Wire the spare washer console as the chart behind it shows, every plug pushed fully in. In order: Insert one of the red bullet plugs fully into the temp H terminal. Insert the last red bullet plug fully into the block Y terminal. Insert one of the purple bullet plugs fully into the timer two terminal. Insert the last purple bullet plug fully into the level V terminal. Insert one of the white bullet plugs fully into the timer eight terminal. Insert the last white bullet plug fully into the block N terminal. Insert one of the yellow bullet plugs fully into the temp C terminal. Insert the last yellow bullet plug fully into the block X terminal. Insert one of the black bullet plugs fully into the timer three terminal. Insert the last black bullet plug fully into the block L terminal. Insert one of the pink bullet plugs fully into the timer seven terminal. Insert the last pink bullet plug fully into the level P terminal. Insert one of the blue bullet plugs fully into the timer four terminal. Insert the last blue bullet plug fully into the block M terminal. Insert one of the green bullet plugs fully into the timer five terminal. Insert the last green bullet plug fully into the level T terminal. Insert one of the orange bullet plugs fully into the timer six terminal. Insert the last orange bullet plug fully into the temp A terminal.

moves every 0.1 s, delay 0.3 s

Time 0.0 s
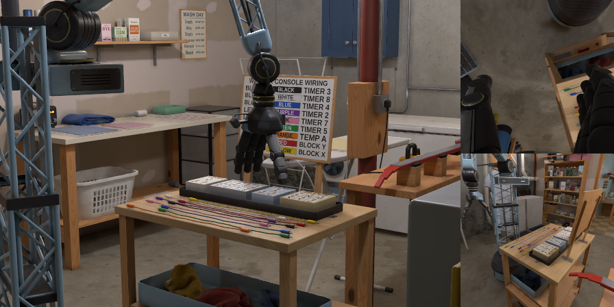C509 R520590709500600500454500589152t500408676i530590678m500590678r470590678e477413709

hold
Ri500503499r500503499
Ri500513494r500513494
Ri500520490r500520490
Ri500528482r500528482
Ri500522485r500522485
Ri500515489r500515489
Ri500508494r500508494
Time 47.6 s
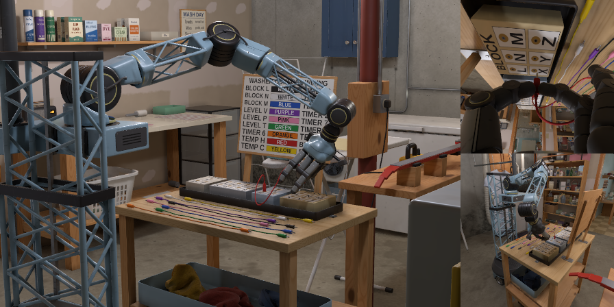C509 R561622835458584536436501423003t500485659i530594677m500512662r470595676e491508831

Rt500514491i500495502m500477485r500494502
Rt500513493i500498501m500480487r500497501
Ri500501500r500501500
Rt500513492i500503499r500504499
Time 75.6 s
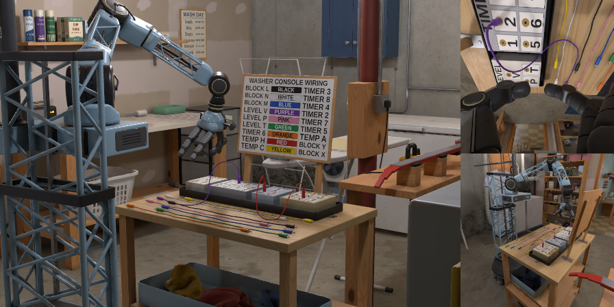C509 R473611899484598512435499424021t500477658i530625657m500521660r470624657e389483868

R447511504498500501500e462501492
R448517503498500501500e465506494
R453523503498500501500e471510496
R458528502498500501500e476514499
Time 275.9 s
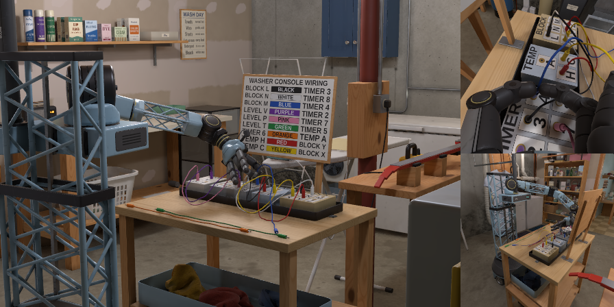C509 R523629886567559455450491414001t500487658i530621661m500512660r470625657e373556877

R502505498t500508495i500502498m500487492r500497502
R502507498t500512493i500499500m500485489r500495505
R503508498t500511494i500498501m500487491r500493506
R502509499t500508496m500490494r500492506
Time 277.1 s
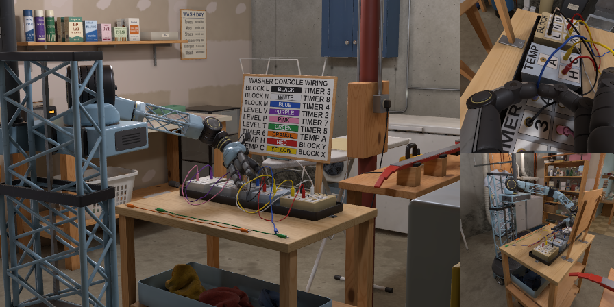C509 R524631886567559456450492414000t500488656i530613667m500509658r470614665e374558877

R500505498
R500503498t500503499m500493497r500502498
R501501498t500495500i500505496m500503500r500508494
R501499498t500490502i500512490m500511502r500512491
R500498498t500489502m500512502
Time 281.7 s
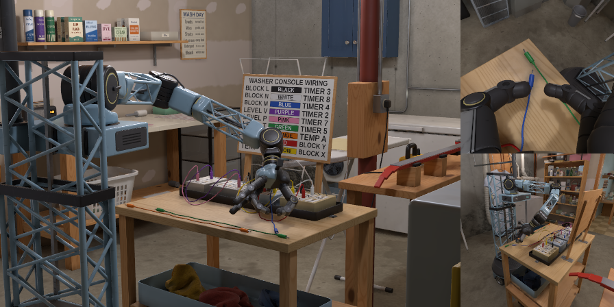C509 R531641783495570429402485491020t500477658i530624657m500521660r470625657e434547874

R504517494492509500500
R501515496496505500500
R500512498
R500506500
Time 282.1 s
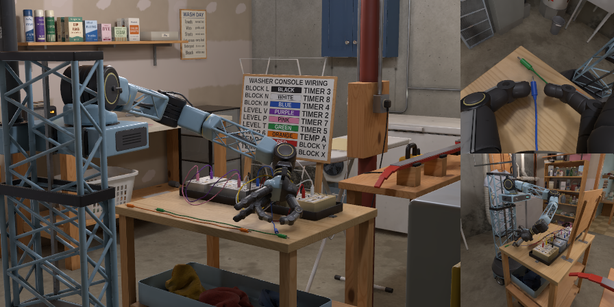C509 R532646780482559421402486511020t500477658i530624657m500521660r470625657e441564869

hold
hold
R500500500
hold
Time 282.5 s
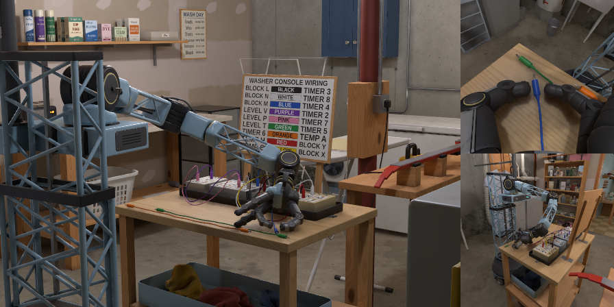C509 R532650779480557420402486515020t500477658i530624657m500521660r470625657e443569866

R500502500
R500504499
R500506499t500503500m500497500
R500506499t500505500m500495500
hold
R499505500t500504500m500495500
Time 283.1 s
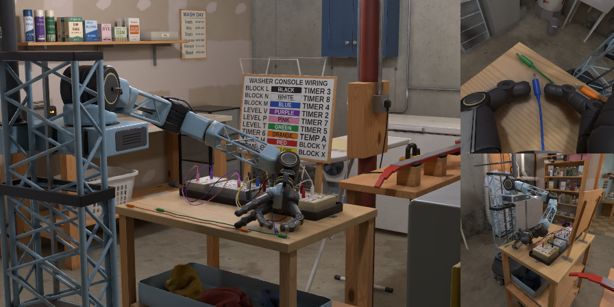C509 R532651779480557420402486514020t500477658i530624657m500521660r470625657e444569866

Rt500504500m500495500
Rt500504500m500495500
Rt500504500m500501500
Rt500504500m500502500
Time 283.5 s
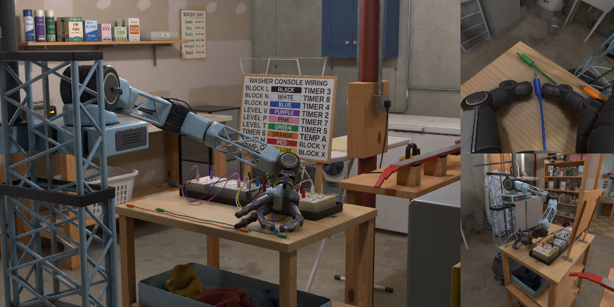C509 R533652779481557420402487514012t500481658i530624657m500516660r470626656e444569866

Rt500505500
hold
Rt500505499
Rt500505500
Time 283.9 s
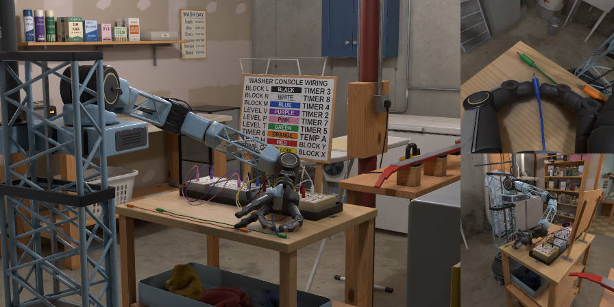C509 R533652779481557420402487514007t500483658i530624657m500514660r470626656e444569866

R499503500t500502500
R499502500t500507495i500497503m500487493r500496504
R499498500t500515489i500493506m500474483r500493506
R498492500t500521484i500493506m500466475
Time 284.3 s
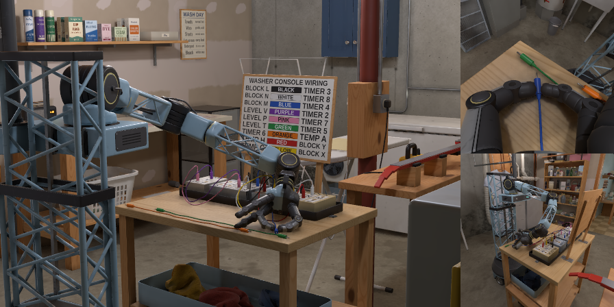C509 R533652779481557420402486514005t500487658i530624657m500516660r470626656e444569866

R499484500i500492506r500493506
R500476501t500522483i500492506m500466475r500492506
R500473502t500520485i500492506m500470479r500492506
R500475503t500517488i500492505m500474483r500492506
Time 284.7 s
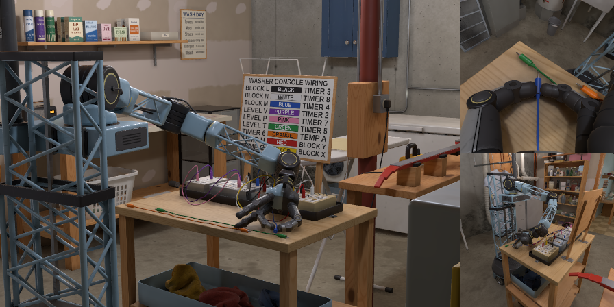C509 R532651779480557420402486514004t500487659i530619662m500515660r470621660e444569866

R500483501t500513490i500492505m500479487r500492505
R500491500t500511492i500492505m500483490r500492505
Ri500492505r500492505
Ri500492505r500492505
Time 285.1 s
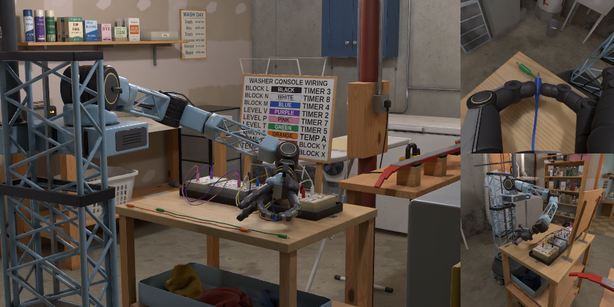C509 R532641780480557420402486514004t500487659i530610668m500514660r470613667e442563868

Ri500494503r500492504
hold
hold
R502494503i500499500r500496501
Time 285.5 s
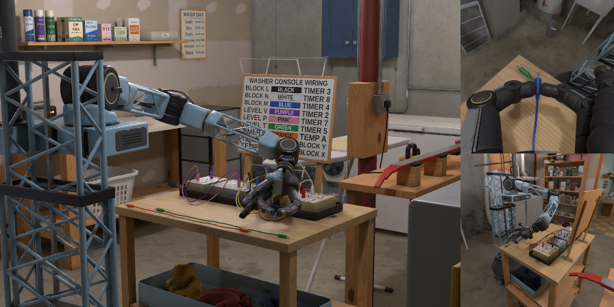C509 R532639780480557420402486514004t500487659i530601674m500514660r470603672e442562869

R504487506
R507477509504498502500i500498500
R508470510508496503500
R509465511512494505500t500512492m500481489
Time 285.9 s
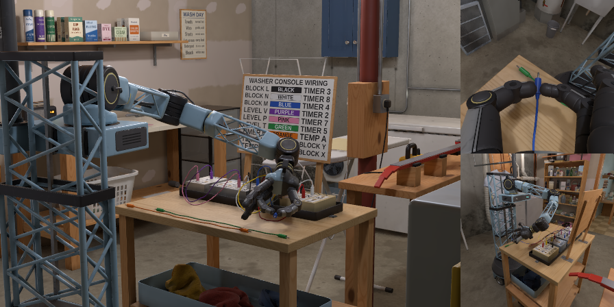C509 R533638780480557420402486514004t500487659i530597676m500514660r470597675e442562869

R509465512514493506500t500514490m500478486
R510466513516493507500t500516488m500475483
R512467515517493506500t500518486m500472480
R514470516517493506500t500520484m500469477
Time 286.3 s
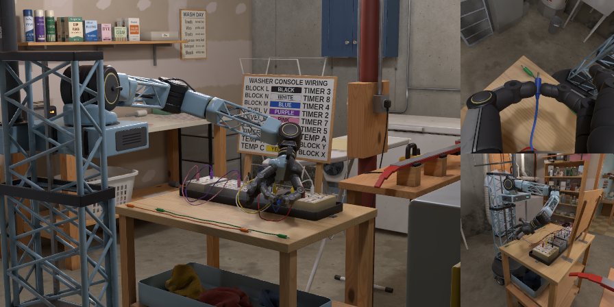C509 R536628784482564425402481508004t500487659i530595676m500514660r470594676e443549870

R515473519516493506500t500522483m500466474
R517478522516493507500
R519482524517493507500i500500501
R521487526517492507500t500520484i500499501m500469477r500500501
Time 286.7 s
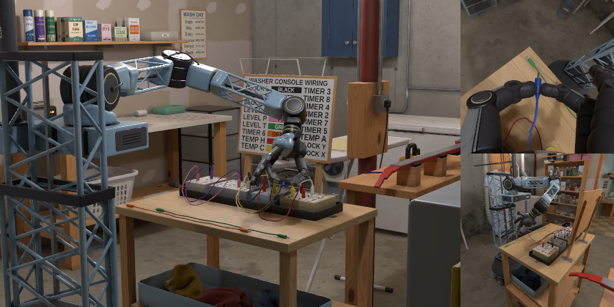C509 R540615790483578439404473493004t500487659i530595676m500514660r470594676e448526868

R522491527517492506500t500518486i500498501m500472480r500499501
R522496528517493506500
R522498528517493507500
R523500527517493507500t500520484i500501500m500469477
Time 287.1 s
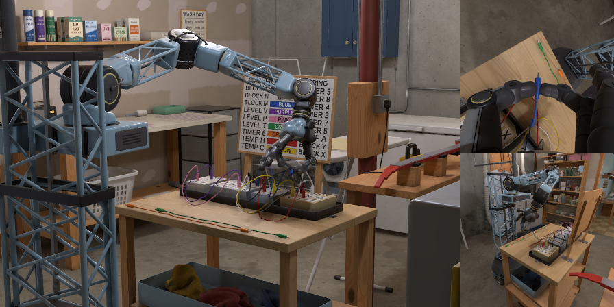C509 R548608800480588456408467476004t500487659i530595676m500514660r470594676e457509861

R523501528517493506500t500522482m500466474r500501500
R522501528518493506500
R522501528518493506500
R523501527518493507500
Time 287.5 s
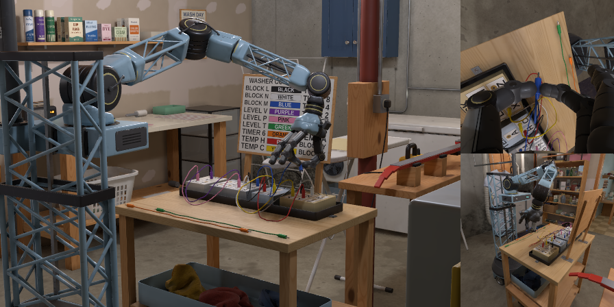C509 R557607812475593474415466460004t500487659i530593677m500514660r470594677e468501851

R523502528517493507500
R522504528517492506500
R521508528518493506500
R520514525518493506500
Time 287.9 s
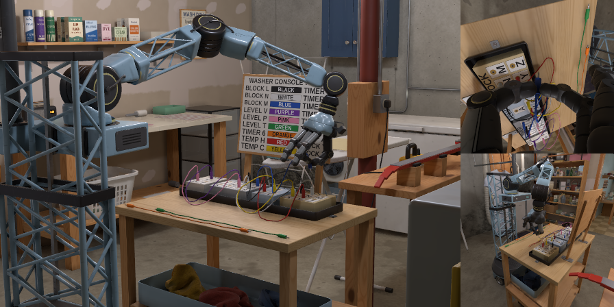C509 R566607823469595493423471444004t500487659i530594677m500514660r470595677e480500840

R519522522518493507500
R515529518518493507500
R511534513517493507500
R506534507515495506500
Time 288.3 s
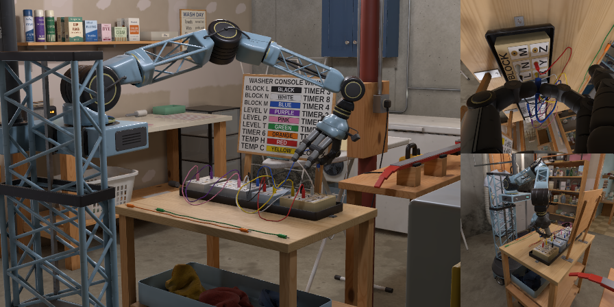C509 R574609835460591511432479430004t500487659i530594677m500514660r470595677e493506828

R503532504512496504500
R501525502508498502500
R500517501t500521484m500468476r500499500
Rt500518487i500497501m500472481r500497501
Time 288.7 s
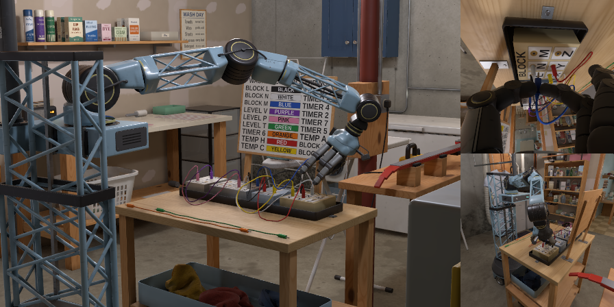C509 R579620840451583525441489420004t500487659i530594677m500514660r470595677e505523815

Rt500515489i500494502m500477485r500495502
R500500500t500512491i500495502m500481489r500495502
Rt500511492i500498501m500483490r500498501
Ri500502499r500501499
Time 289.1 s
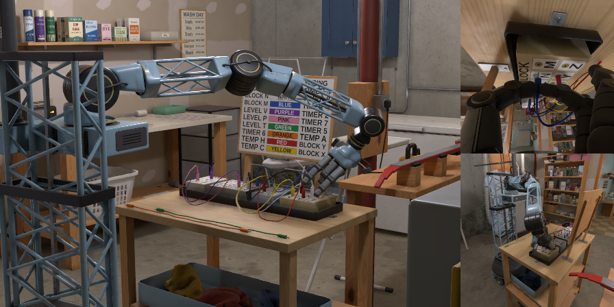C509 R579627841449580530443494418004t500487659i530594677m500514660r470593677e508530811

hold
Ri500503498r500503498
R499499500
hold
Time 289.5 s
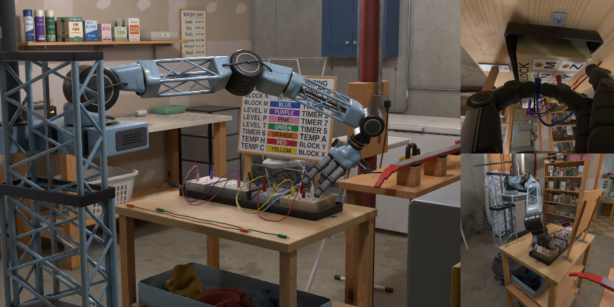C509 R580627841449580530442494418004t500487659i530590678m500514660r470590679e508530811

hold
hold
R500506500499500501500i500501500r500502500
R500511499
